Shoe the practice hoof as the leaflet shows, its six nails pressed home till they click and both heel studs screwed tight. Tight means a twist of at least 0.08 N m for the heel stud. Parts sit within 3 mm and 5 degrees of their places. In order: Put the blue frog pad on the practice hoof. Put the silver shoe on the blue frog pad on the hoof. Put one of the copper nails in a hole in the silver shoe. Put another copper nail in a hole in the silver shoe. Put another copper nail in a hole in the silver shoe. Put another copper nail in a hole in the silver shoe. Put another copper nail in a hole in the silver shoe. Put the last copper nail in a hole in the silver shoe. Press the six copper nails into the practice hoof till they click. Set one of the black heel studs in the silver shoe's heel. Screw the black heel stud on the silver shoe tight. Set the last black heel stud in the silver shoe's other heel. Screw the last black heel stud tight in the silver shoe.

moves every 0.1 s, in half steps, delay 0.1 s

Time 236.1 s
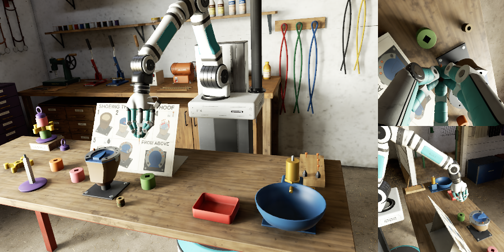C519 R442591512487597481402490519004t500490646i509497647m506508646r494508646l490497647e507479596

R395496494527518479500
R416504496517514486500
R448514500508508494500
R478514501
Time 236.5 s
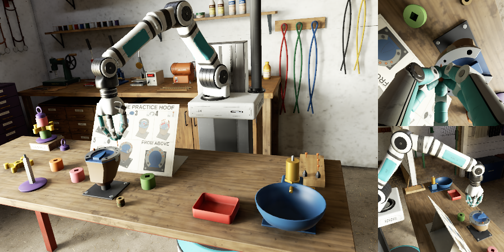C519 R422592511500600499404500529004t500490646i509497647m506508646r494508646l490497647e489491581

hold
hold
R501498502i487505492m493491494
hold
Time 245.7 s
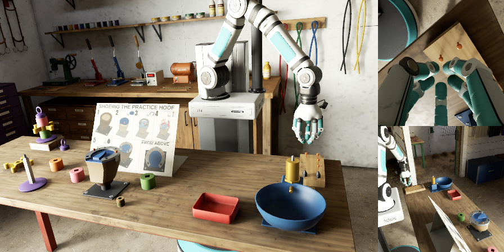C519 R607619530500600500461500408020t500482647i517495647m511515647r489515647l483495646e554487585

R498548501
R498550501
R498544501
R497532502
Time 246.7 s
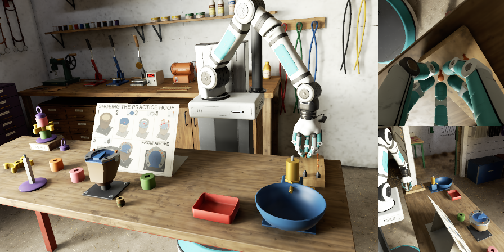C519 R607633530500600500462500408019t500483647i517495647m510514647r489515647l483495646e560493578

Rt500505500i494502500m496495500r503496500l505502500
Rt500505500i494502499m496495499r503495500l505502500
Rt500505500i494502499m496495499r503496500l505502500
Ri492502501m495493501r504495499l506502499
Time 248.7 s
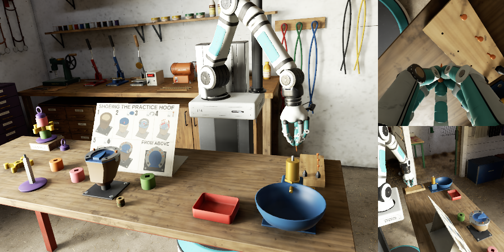C519 R592618527509599489452495412004t500490647i509497647m506508647r494509647l490497647e544481590

R382460486464528481500
R381462484476530490500
R381462482488530497500
R380464483494532499500
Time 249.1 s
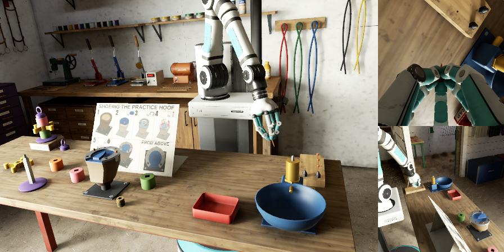C519 R566608523517591463434483427004t500490647i509497647m506508647r494509647l490497647e527475609

R378464484497534502500
R376466485500534503500
R375466486498534501500
R374468489497534502500
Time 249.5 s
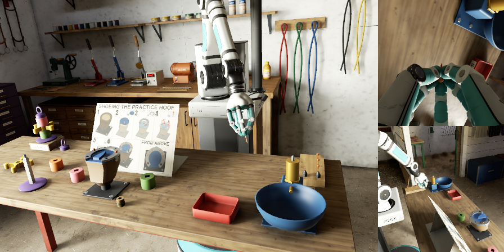C519 R540601520508590457418481446004t500490647i509497647m506508647r494509647l490497647e523475620

R375470491498534504500
R375470491498534504500
R374472492500534503500i489505493m491490492r506490493l510503494
R372472493501534502500
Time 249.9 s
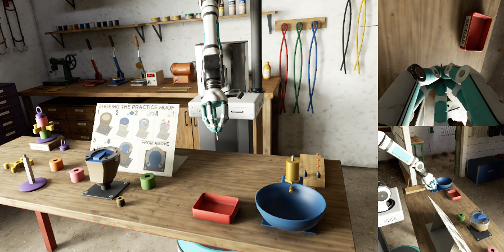C519 R514594518496589454407480468004t500490647i509497647m506508647r494509647l490497647e524475626

R373474495501532502500
R373476497501532504500
R373478497502530503500
R372478500503530500500
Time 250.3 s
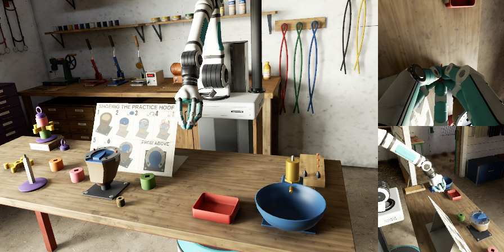C519 R486589517485589457403479491004t500490647i509498647m505508647r493509647l490496647e525475622

R372480500503528500500
R371484501507526500500
R370488504520524490500
R372490503530524481500
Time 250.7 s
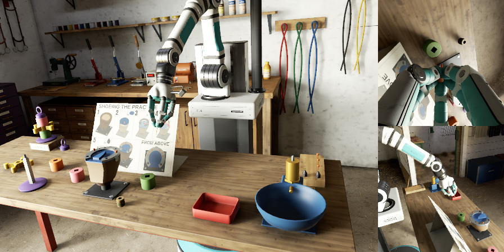C519 R459585517477590463403480510004t500490647i509498647m505508647r493509647l490496647e521475613

R376496502534522476500
R385502504536518472500m492489492l510505493
R394516507531516475500
R404532510522514482500
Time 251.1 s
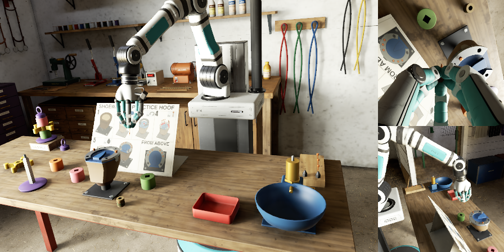C519 R433584519491599489403494523004t500490647i509498647m505508647r493509647l490497647e502481594

R431540510510510490500
R466538507503506498500
R491526501i491503494m493490493r506491494l509503495
R500510500t500506497i493503496m494492495r505493496l507502497
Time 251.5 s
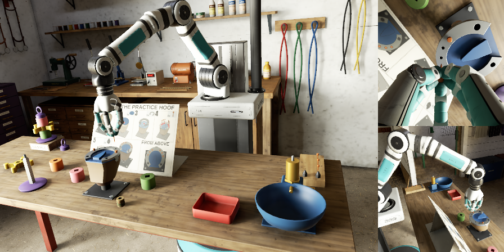C519 R418592521500600500405500530004t500490647i509498647m506508647r493509647l489497646e487490584

R503502500
Rm494492494l508503496
hold
hold
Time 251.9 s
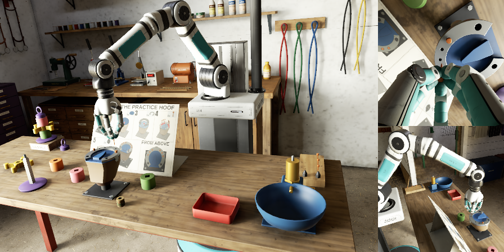C519 R418594521500600500405500530005t500490647i509498647m506508648r493509647l489497647e487490584

hold
R504498502
hold
hold
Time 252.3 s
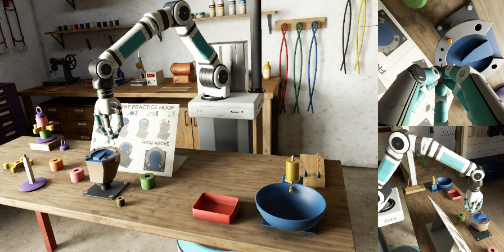C519 R418594521500600500405500530005t500490647i509498647m506508647r493509647l489497647e487490584

hold
R501500502
R504504502
R506508501
R503508500
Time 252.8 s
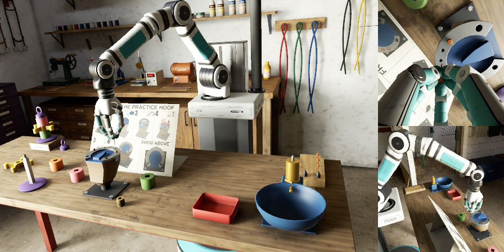C519 R418594521500600500405500530005t500490647i509498647m506508647r493509647l489497647e487490584

R501508502
R499508506
R499506506
R498504504
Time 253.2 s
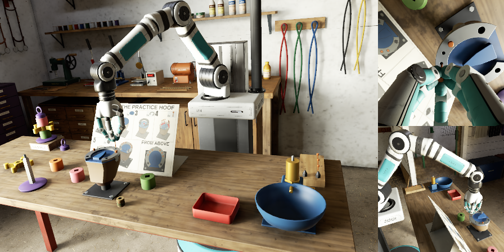C519 R418596521500600500405500530005t500490647i509498647m506508647r493509647l489497647e487490583

R500504503
R501504502
R501504502
R501504502
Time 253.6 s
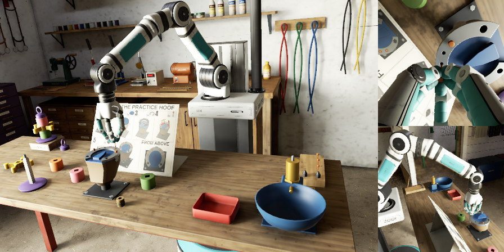C519 R418598521500600500405500530005t500490647i509498647m506508647r493509647l489497647e486491583

R501506502
R500506500
R500506500
R500508500
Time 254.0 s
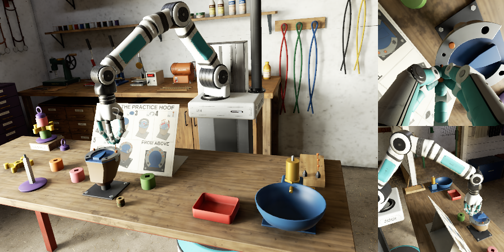C519 R418599521500600500405500530005t500490647i509498647m506508647r493509647l489497647e486491583

R501510502
R500510503
R500510503
R501510502
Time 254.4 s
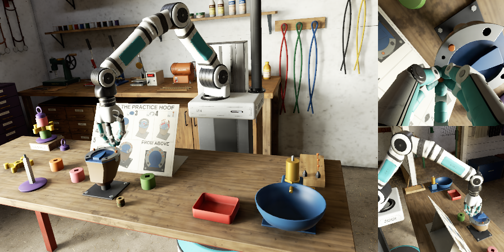C519 R418602521500600500405500530005t500490647i509498647m506508647r493509647l489497647e485492582

R501506502
R501502502r506492495
hold
hold
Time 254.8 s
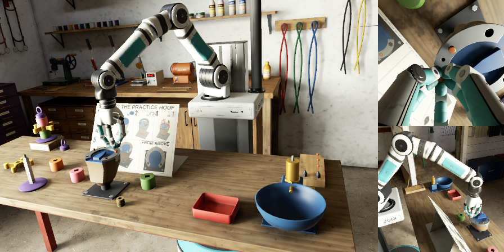C519 R418604521500600500405500530005t500490647i509498647m506508647r493509647l489497647e484492582

Rt500505497i495502497m494493495r504494496l506503496
Rt500502499i498501499m498497499r502498499l502501499
Rt500499500i501500500m500501500r499500500l499500500
hold
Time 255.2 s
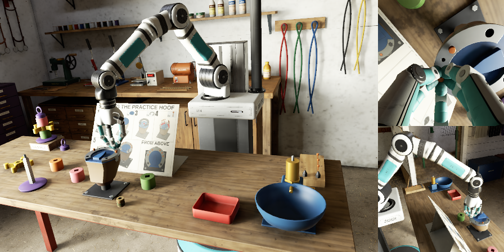C519 R418604521500600500405500530005t500490647i510498647m506509648r493509647l489497647e484492582

Rt500499500m500501500r499500500l499500500
Rt500499500i501500500m501501500r500501500l499500500
Rt500497499i503499499m502502499r499502499l498499499
Rt500496499i503499499m502502499r499502499l498499499
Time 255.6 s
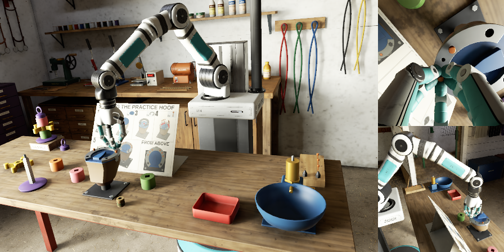C519 R418604521500600500405500530009t500488648i511497647m507510648r492511648l487496647e484492582

Rt500498499
Rt500499500i501499500l500499500
R501496502
R501478502r500499500
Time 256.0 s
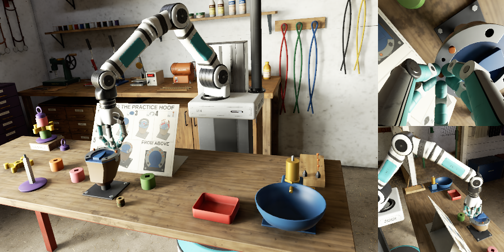C519 R418604521500600500405500530014t500485646i514496646m509512647r491512647l486495646e484492582

R508456501t500499500i502499500m501501500r499501500l499500500
R536442499496494505500t500497500i503499500m502502500r498502500l497499500
R571442496490488510500i503499500
R595456496481484518500
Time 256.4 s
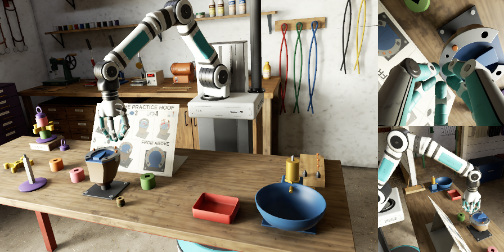C519 R423594520497600498404498527017t500483647i515495646m510513647r490513647l485495646e489489585

R605472496473482524500
R613484496467480526500l499500500
R621492494463478527500
R627498495469474522500
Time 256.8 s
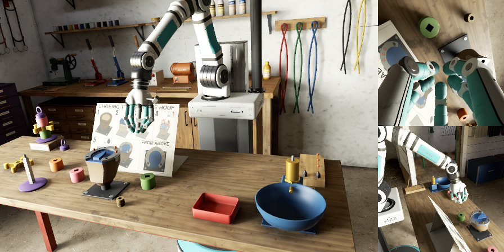C519 R446589518480595475402484515020t500482647i517495646m511514647r489514647l483494646e509478600

R629502494483472510500
R626506491492472503500
R623510490497470500500
R623512490499468498500
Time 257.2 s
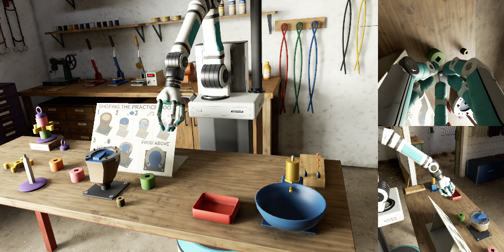C519 R474589515479589459403476498020t500482647i517495646m511514647r489514647l483494646e522475615

R625512489502466499500
R626514491502466499500
R625516489500466497500
R625518489500464497500
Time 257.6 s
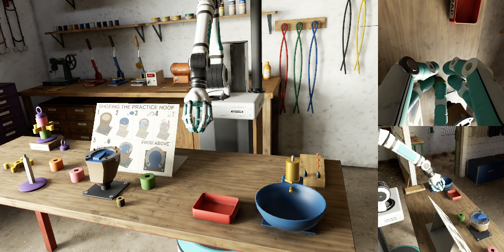C519 R502592513489589455407476474020t500482647i517495646m511514647r489514647l483494646e524475620

R625518489502464499500
R625520489502464499500
R625522489500464497500
R624522488500466497500
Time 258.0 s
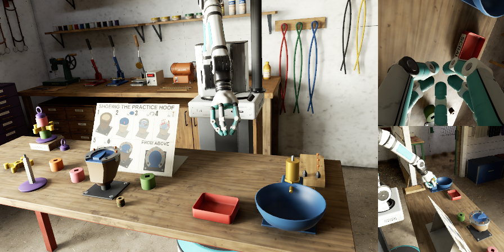C519 R530597511501589454417476450020t500482647i517495646m511514647r489514647l483494646e523475618

R624522488502468499500
R627524488502468499500
R627526488503468498500
R624528488511470502500
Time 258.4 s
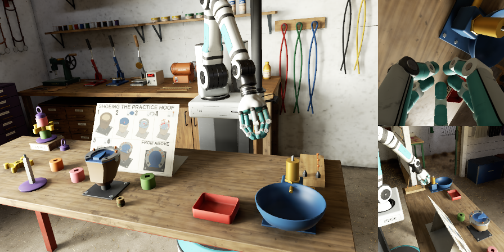C519 R557602508512589456431476432020t500482647i517495646m511514647r489514647l483494646e526475607

R624528488522472507500
R623528486532474514500
R620530486541478520500
R613532486541480523500
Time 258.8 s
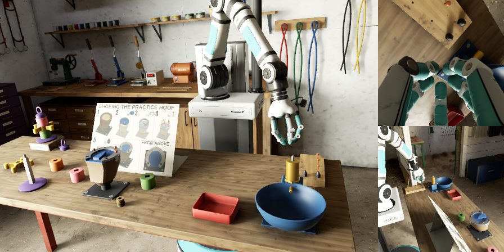C519 R584608506512596476448485416020t500482647i517495646m511514647r489514647l483494646e537480591

R605534489533480518500
R587534492524484513500
R561530496512490506500
R534520500504494502500
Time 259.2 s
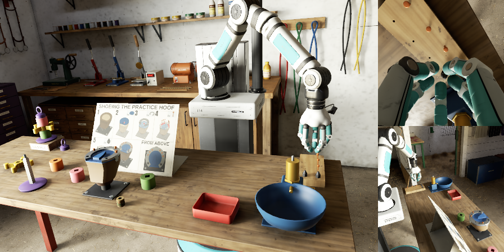C519 R605616503500600499460499408020t500482647i517495646m511514647r489514647l483494646e555493573

R513508501
hold
hold
hold
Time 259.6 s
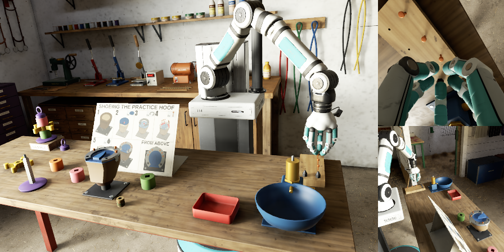C519 R608618503499600500462500408020t500482647i517495646m511514647r489514647l483494646e558497570

hold
hold
R497498502
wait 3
R498518501
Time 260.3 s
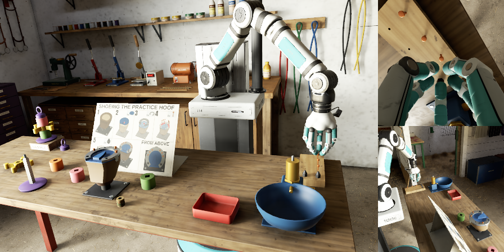C519 R608618503500600500462500408020t500482647i517495646m511514647r489514647l483494646e558497570

R498538501499500498500
R498550504
R500550503
R498542501
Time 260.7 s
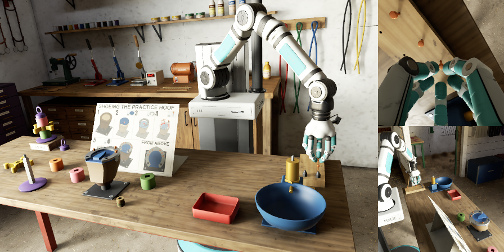C519 R608627503500600500462500408020t500482647i517495646m511514647r489514647l483494646e560499568

R498530501
R498516501
hold
hold
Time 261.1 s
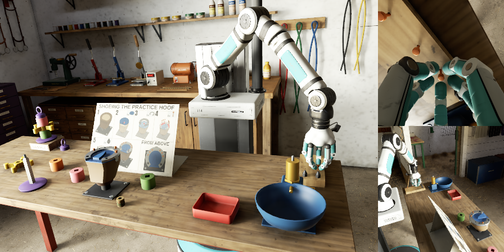C519 R608633503500600500462500408020t500482647i517495646m511514647r489514647l483494646e562503565

Rt500502500i499500500m498498500r502498500l501501500
Rt500505500i495501500m496495500r504496500l504502500
Rt500505500r504495499
Rt500505500i495502500m496495499r504495499l505501500
Rt500505500i495502500m496495499r503495500l505501500
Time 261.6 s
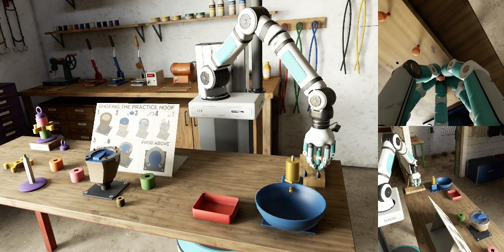C519 R608633503500600500462500408010t500487647i513496647m508510647r493510647l486496647e562503565

Rt500505500i495502500m496495500r503496500l505501500
Rt500500499i494502500m498498500r502497500l506502500
Rt500500499i498500499m500499499r500499499l507502500
Rt500505498i495502497m496494496r504495497l504501497
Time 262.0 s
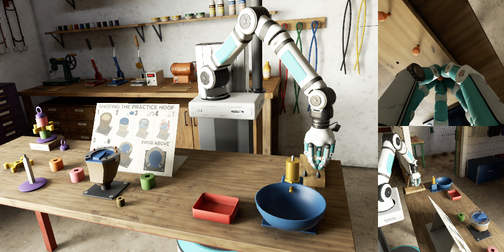C519 R608633503500600500462500408006t500488647i510497649m506509649r494509648l489496648e562503565

R498500504t500509497i491503494m493490494r507492495l508503494
Rt500509496i490504493r507491494l508503493
Ri490503494
Ri491503495
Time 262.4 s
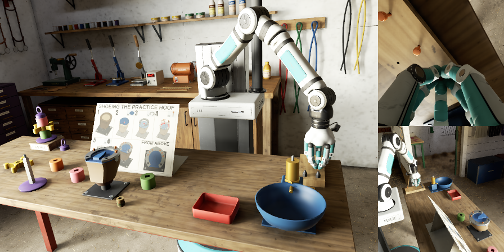C519 R608633503500600500462500408004t500489648i510497647m505508648r494508648l490497647e562503565

Rm493491494l509502495
hold
hold
R498478501
R497456502
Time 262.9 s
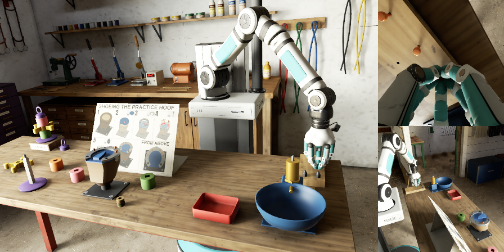C519 R608633503500600500462500408004t500489647i510497647m505508648r494508648l490497647e562503565

R479446505499504498500
R456448507495508496500
R424450510485512489500
R397452514473514483500
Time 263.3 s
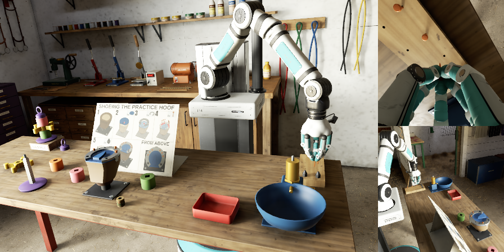C519 R603623504502600498459499409004t500489647i510497647m505508648r494508648l490497647e556496570

R384456519463518480500
R381460519458520479500m493490493
R381462519463522482500t500509495i489504493m493489492r508490492l510503494
R381462519473524490500i488504493m492488492r508489492l511503494
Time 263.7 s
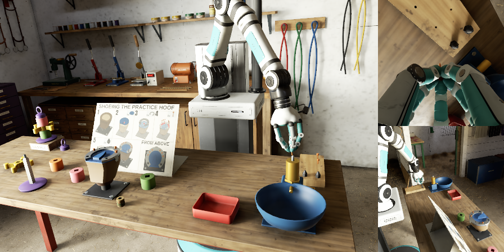C519 R580613506515595472446484417004t500489647i510497647m505508648r494508648l490497647e538481588

R380464517485526496500t500510495m492488492
R378466516494526499500
R377468514500528500500l511503493
R376468512501530502500
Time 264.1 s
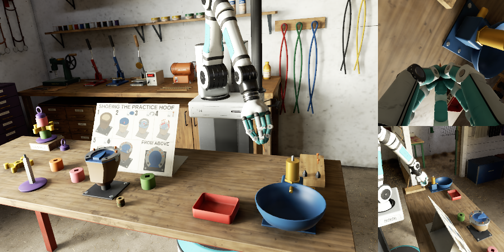C519 R554605509513589456431476432004t500489648i510497647m505508648r494508647l490497647e527476604

R376468512501532502500
R377468514501532502500
R377470514502532503500
R376472512502534503500
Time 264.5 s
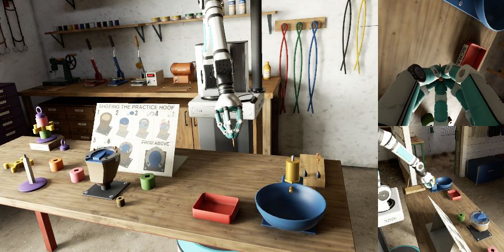C519 R528599512503589454417477449004t500489648i510497647m505508648r494508647l490497647e524475617

R376472512501534502500
R374472514501534502500
R373474512501534502500
R373474512501534502500
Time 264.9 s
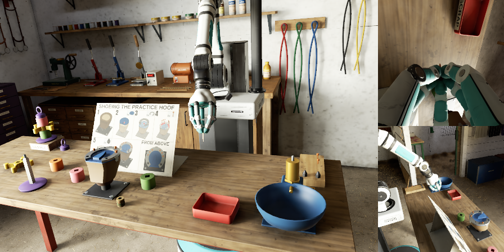C519 R501593515491589455407476471004t500489648i510497647m505508648r494508647l490497647e525475622

R373476512502532503500
R374478514502530503500
R374480514501530502500
R373480512503530500500
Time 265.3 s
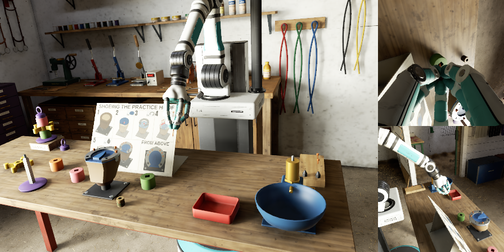C519 R474588518480589459403476493004t500489648i510497647m505508648r494508647l490497647e524475619

R373482512504528499500
R373486512508526497500
R372488510518524487500t500510494l511502494
R371492509528522477500
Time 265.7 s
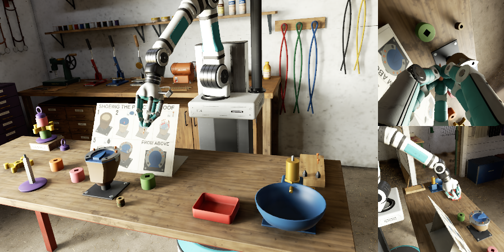C519 R447584521474590466403477512004t500489648i510497647m505508648r494508647l490497647e518475610

R378500508532520472500
R391504509533518471500
R399514510527514473500
R405528509518512480500
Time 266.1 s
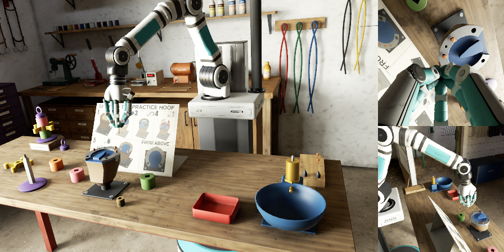C519 R421584524490599490403493523004t500489647i510497647m505508648r494508647l490496647e497482593

R428538510510510490500
R463540507505506497500
R490528503
R498512501
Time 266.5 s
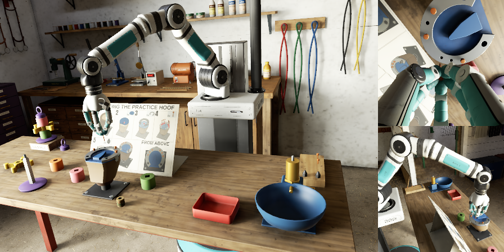C519 R406592526501600500405501530004t500489647i510497647m505508648r494508647l490496647e481493584

hold
hold
hold
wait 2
R506498501
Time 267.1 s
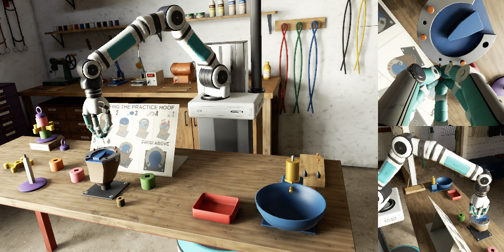C519 R405594526500600500405500530004t500489647i510497647m505508648r494508647l490496647e480494584

hold
hold
Rm491488491l510503494
hold
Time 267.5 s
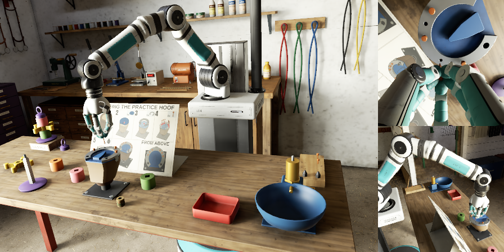C519 R406594525500600500405500530004t500489647i510497647m505508648r494508647l490496647e481493584

hold
R500502500
R500506497
R500508497
